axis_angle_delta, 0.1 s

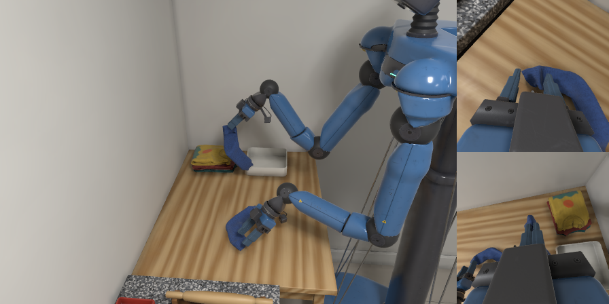R 616 -279 304, 71 0 -71, 0 -100 0, 4. L 531 116 45, 66 26 -70, 38 -93 1, 50. Base. Camera 422 1095 937, 13 -87 -48, -99 -13 -5

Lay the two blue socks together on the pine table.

right position: 0.0 0.0 0.0; gripper: 0.3
left position: -0.1 0.0 0.6; rotation: 0.73 0.32 0.60 0.1
base: 0.0 0.0 0.0
